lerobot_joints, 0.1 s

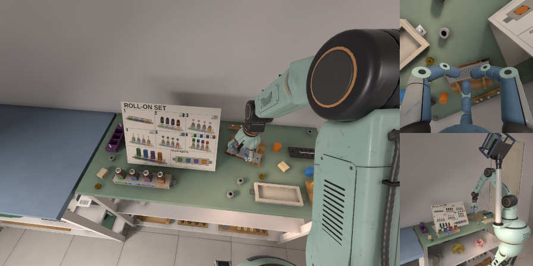R joints -9 33 110 2 31 -19, 467 83 915, 2 3 -100, 90 44 3, 20, tips 0 -21 132, 14 8 132, -15 8 132. Torso joints 316. Base. Camera 44 218 1562, 62 7 -78, 11 -99 0
{"j1.pos": -9.0, "j2.pos": 33.1, "j3.pos": 110.0, "j4.pos": 1.9, "j5.pos": 30.8, "j6.pos": -18.5, "grip.pos": 14, "thumb_x.pos": 0.0, "thumb_y.pos": -20.8, "thumb_z.pos": 132.0, "index_x.pos": 14.4, "index_y.pos": 8.2, "index_z.pos": 131.6, "middle_x.pos": -14.6, "middle_y.pos": 8.2, "middle_z.pos": 131.6, "t1.pos": 316.2, "forward.pos": 0.0, "left.pos": 0.0, "turn_left.pos": 0.0}

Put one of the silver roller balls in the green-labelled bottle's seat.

{"j1.pos": -7.7, "j2.pos": 37.0, "j3.pos": 103.3, "j4.pos": 2.7, "j5.pos": 33.1, "j6.pos": -16.9, "grip.pos": 14, "thumb_x.pos": 0.0, "thumb_y.pos": -18.8, "thumb_z.pos": 133.0, "index_x.pos": 16.4, "index_y.pos": 9.2, "index_z.pos": 132.6, "middle_x.pos": -14.7, "middle_y.pos": 8.4, "middle_z.pos": 132.4, "t1.pos": 316.2, "forward.pos": 0.0, "left.pos": 0.1, "turn_left.pos": 0.0}
